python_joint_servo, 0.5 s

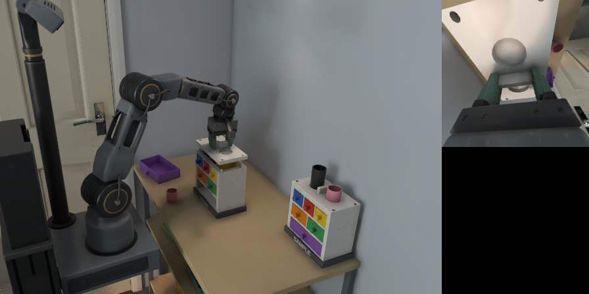R joints -14 20 90 8 68 -78, 514 142 250, 1 14 -99, -100 2 0, 57. Torso joints 450. Base. Camera -142 -1053 870, 44 79 -42, 88 -47 2
arm.servo_j([-0.250, 0.342, 1.578, 0.144, 1.186, -1.353])
arm.gripper.move(0.057)
torso.move(0.450)
base.move(0.000, 0.000, 0.000)

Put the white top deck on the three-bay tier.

arm.servo_j([-0.251, 0.349, 1.597, 0.146, 1.162, -1.358])
arm.gripper.move(0.052)
